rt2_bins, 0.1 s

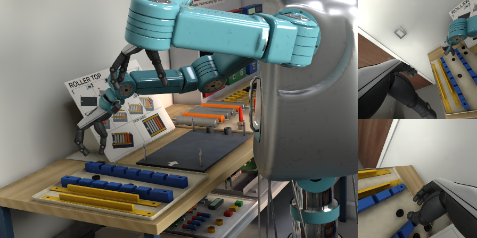R 630 -127 93, -1 0 -100, 100 0 -1, 30, tips 15 24 124, 21 69 125, 4 70 125. L 412 89 336, 0 0 -100, -100 0 0, 96, tips 15 12 123, 21 -106 124, 4 -106 125. Base. Camera 69 1482 623, 18 -95 -26, -98 -16 -8

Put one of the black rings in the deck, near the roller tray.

0 128 128 123 128 128 128 175 128 128 128 128 128 128 128 128 128 128 128 128 128 128 128 0 128 128 128 128 128 128 128 128 128 128 128 128
